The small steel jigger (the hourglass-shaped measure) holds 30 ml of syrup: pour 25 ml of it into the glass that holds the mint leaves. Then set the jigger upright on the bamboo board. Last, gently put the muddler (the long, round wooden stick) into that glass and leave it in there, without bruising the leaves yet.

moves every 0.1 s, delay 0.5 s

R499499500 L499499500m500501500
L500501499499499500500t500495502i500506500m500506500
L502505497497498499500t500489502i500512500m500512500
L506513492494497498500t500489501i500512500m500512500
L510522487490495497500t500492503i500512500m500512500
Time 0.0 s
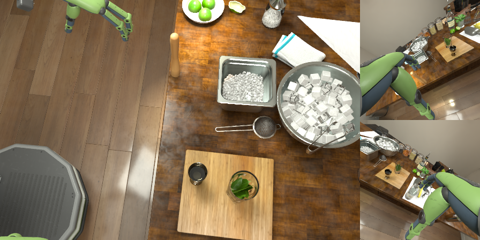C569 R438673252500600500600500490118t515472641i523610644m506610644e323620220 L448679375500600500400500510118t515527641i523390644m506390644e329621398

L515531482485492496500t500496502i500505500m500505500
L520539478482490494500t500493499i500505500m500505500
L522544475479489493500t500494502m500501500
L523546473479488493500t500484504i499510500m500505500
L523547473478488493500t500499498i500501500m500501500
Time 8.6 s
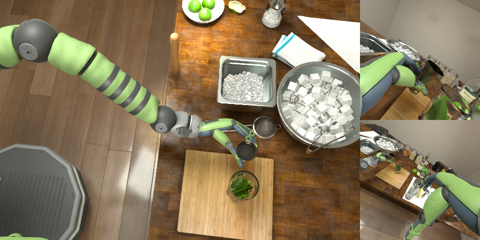C569 R439673252500600500600500490118t515472641i523610644m506610644e322620220 L544741314564537432423520439022t514478648i524446644m507436644e411682371

hold
L499498500501500499500
L499498500503500499500
L498496500506500498500
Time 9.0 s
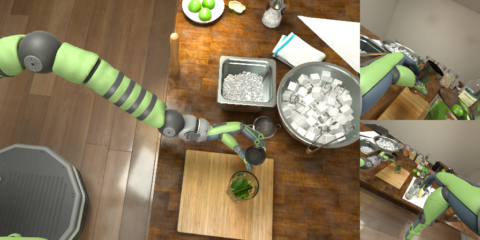C569 R438673252500600500600500490118t515472641i523610644m506610644e322620220 L549740312564537433424523440021t515477649i523446644m506436644e413687366

L498495500509499496500
L497492499513499495500
L497491498517499494500
L496488496520499493500
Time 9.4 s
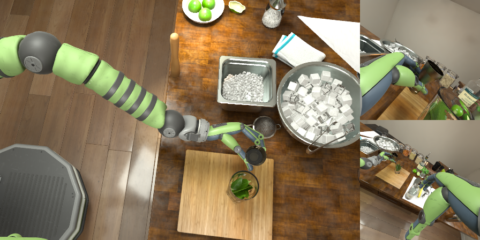C569 R438673252500600500600500490118t515472641i523610644m506610644e322620220 L549740312564538433424524440020t515477649i523446644m506436644e413687365

L495487496522499493500
L495487494522499492500
L495487495522499492500
L496489495521500492500
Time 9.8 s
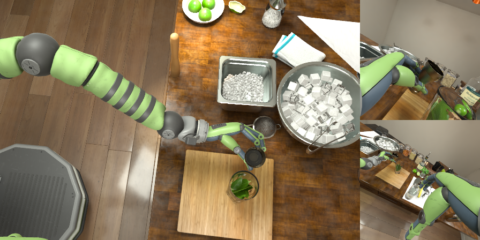C569 R438673252500600500600500490118t515472641i523610644m506610644e322620220 L549739312567542439425534443020t515477649i523446644m506436644e412685362

L497489496520500493500
L497492497517500494500
L498493498514500495500t502476497i496520491m499511496
L498495499512500496500
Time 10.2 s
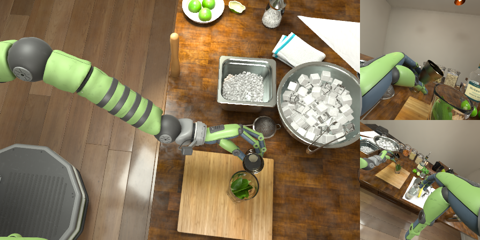C569 R438673252500600500600500490118t515472641i523610644m506610644e322620220 L548736311570549449429550451020t515477649i523446644m506436644e411681357

L498496500510500496500
L498496500509500496500e498500489
L499496501509500496500
L499496501509500496500
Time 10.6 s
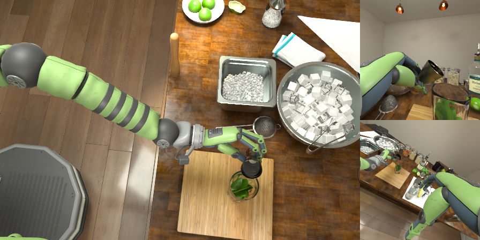C569 R438673252500600500600500490118t515472641i523610644m506610644e322620220 L547734310574554460433564463020t515477649i523446644m506436644e409679352

L499496501509500496500
L499496501509500497500
L499496502509500497500
L499495501509500497500
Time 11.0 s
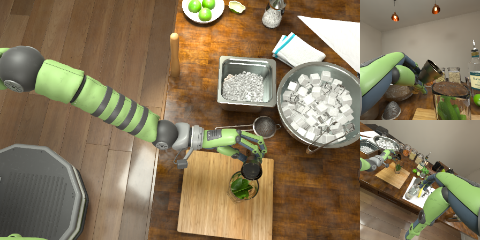C569 R438673252500600500600500490118t515472641i523610644m506610644e322620220 L547733310577555466436572472022t514477648i522445645m506436645e408678348

L499495501509500496500
L499496500507500497500
L499497500506500497500
hold
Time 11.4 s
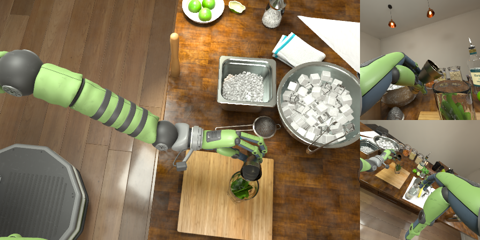C569 R438673252500600500600500490118t515472641i523610644m506610644e322620220 L548732311578555472439576479022t514477648i522445645m506436645e408678346

hold
hold
hold
hold
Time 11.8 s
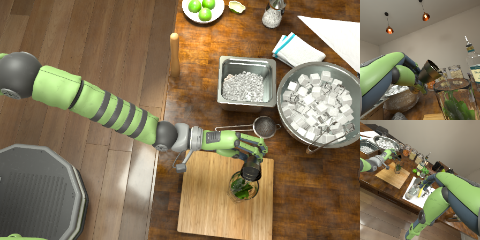C569 R438673252500600500600500490118t515472641i523610644m506610644e322620220 L548731311580555476441580486022t514477648i522445645m506436645e407677345

hold
hold
hold
hold
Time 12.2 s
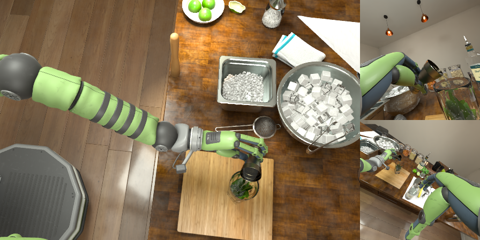C569 R438673252500600500600500490118t515472641i523610644m506610644e322620220 L548731311581554478442581487022t514477648i522445645m506436645e407678344

hold
hold
hold
hold
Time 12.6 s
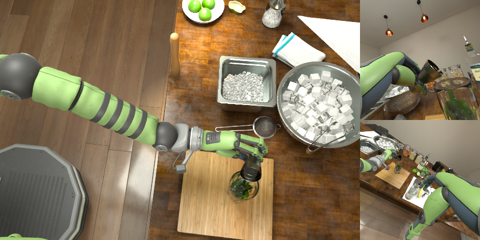C569 R438673252500600500600500490118t515472641i523610644m506610644e322620220 L548731311581554478442581487022t514477648i522445645m506436645e407678344

hold
hold
hold
L498498501501500500500
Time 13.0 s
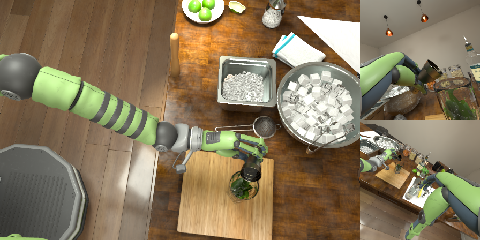C569 R438673252500600500600500490118t515472641i523610644m506610644e322620220 L548731311581554478442581487022t514477648i522445645m506436645e407678344

L498498501502500499500
L498497501504501498500
L498497500506501497500
L498496500507502497500i497522490m500512495
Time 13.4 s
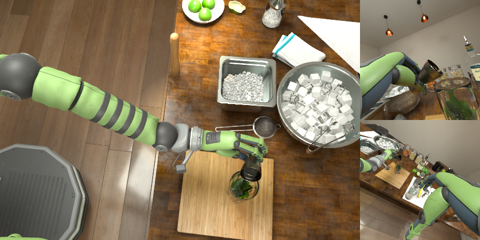C569 R438673252500600500600500490118t515472641i523610644m506610644e322620220 L548731311581554478442581487022t514477648i522445645m506436645e407678344

L498496500508502497500
L498496501508502496500
L498496501508502496500
L498496501506502497500
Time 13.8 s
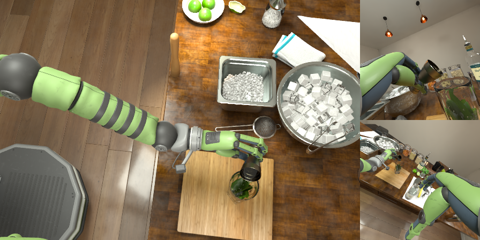C569 R438673252500600500600500490118t515472641i523610644m506610644e322620220 L548731311581554479443582490022t514477648i522445645m506436645e407677344

L498496500505501498500
hold
hold
hold
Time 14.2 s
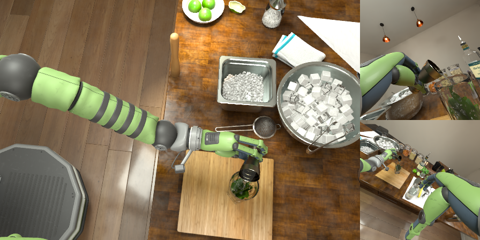C569 R438673252500600500600500490118t515472641i523610644m506610644e322620220 L548730311583553482446584498022t514477648i522445645m506436645e407677343

hold
hold
hold
hold
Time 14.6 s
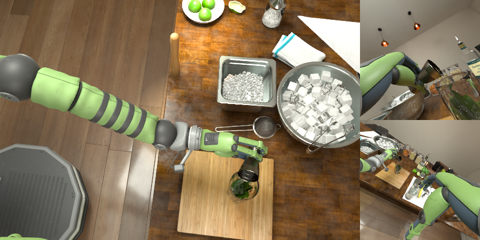C569 R438673252500600500600500490118t515472641i523610644m506610644e322620220 L547729311584552484448585503022t514477648i522445645m506436645e407677343

hold
L499499501498500500500
L499500501496500501500
L499502501493500502500
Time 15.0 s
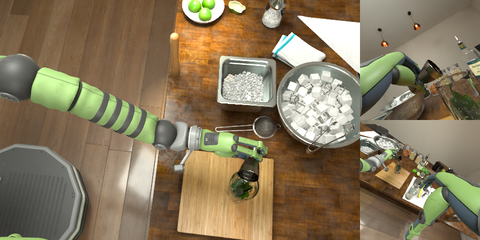C569 R438673252500600500600500490118t515472641i523610644m506610644e322620220 L547729311584552484448585503022t514477648i522445645m506436645e407677343

L499503501489500504500
L499504501484500506500
L499505501481500507500
L499505501478500508500
